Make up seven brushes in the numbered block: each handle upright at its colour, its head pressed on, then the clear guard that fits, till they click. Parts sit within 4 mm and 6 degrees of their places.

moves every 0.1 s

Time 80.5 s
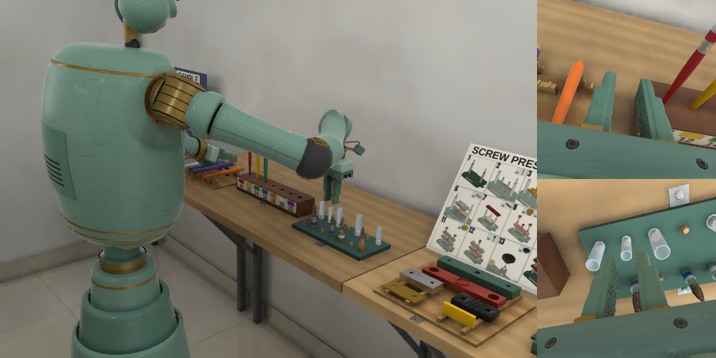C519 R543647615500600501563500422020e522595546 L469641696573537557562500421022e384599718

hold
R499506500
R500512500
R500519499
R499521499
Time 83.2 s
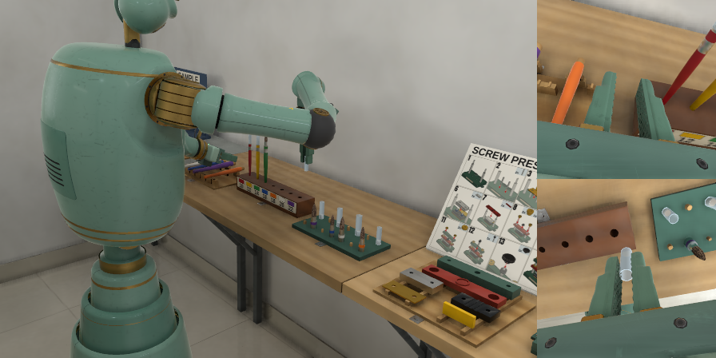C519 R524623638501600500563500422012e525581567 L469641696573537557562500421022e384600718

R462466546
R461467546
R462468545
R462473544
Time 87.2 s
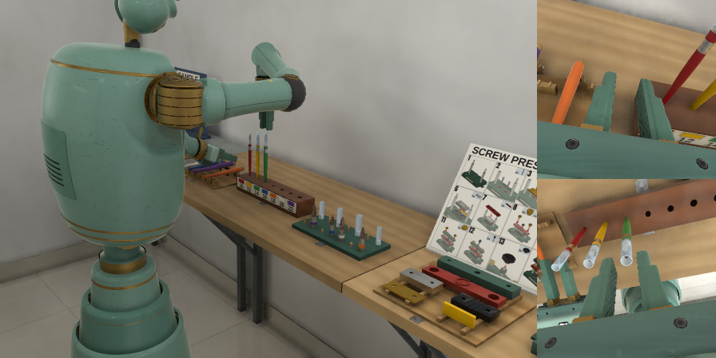C519 R496608672500600501563500422022e510568602 L469641696573537557562500421022e384599718

R507491486 L499499500
R515502472 L496500504497500503500
R522510459 L492501511494500508500
R527518451 L486501521489500515500
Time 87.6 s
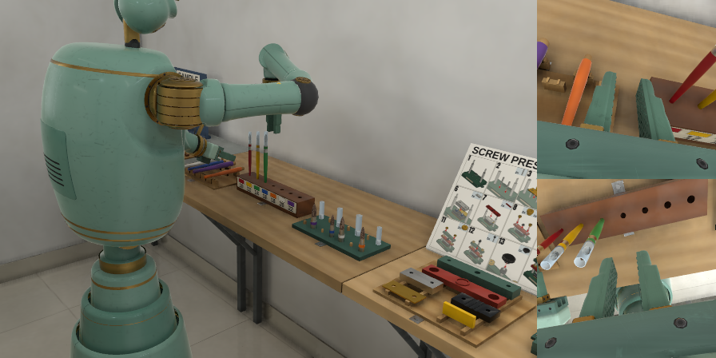C519 R503610659501600501563501422022e517569592 L466642699570546555562500421022e382596719

R529523448 L479502530484500521500
R529526447 L474502534481500524500
R529526447e513524445 L472502535479500526500
R529526446 L472502533479499527500
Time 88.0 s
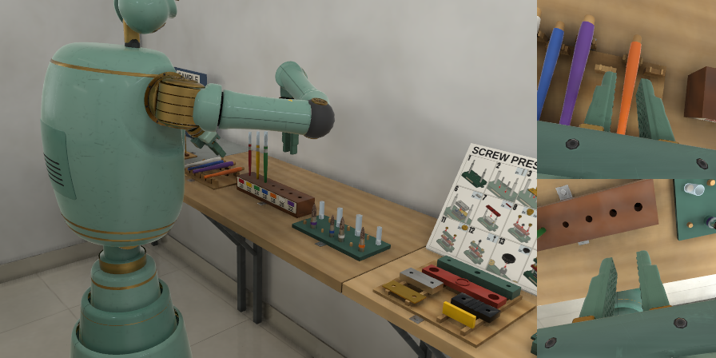C519 R515620638501600501563501422022e525577569 L456643713547580538562501421022e370579725

R529527446 L474502531479499527500
R530527447 L478506526478500526500
R530526447 L482510521478500526500
R529526447 L486513517479500527500
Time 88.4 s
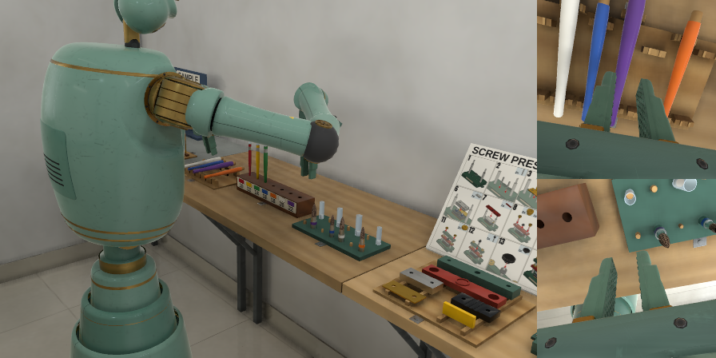C519 R528631616500600501563501422022e525585546 L447646724514599510562500422022e369571726

R529525447 L487514514479500527500
R528524449 L488514513480500526500
R525522453 L489512512481500524500
R519517465 L492508509485500518500
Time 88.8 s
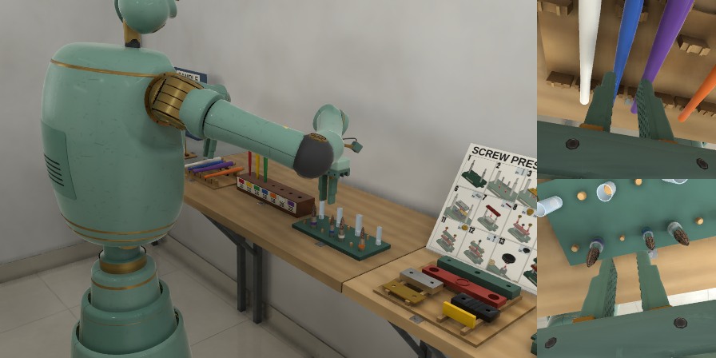C519 R539641595500600501563500422022e520588527 L443651730479596483562500422022e386573725

R513511477 L495504505491500512500
R506505489 L496502503496500506500
hold
hold
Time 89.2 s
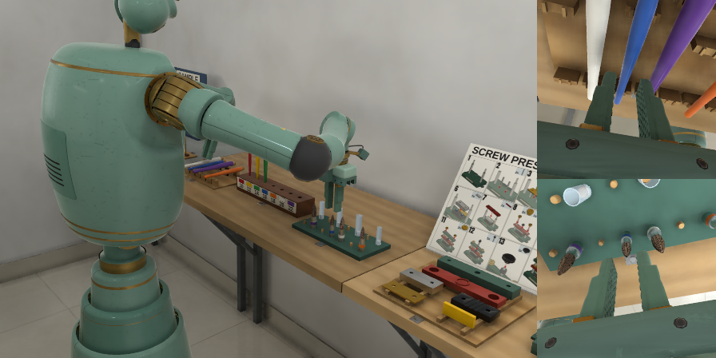C519 R541643591501600501563500422022e518587522 L442652731471593477562500422022e393575723

hold
R499508500 L500505500
R499518500 L500512500e505504499
R500527499 L500518500
